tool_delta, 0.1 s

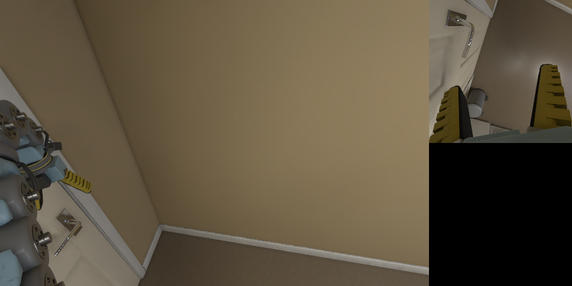R -439 439 305, 0 100 0, 89 0 46, 92. Base. Camera 1702, 0 61 79, 100 0 0

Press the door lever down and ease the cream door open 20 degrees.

R501498506502499500500 B500500500
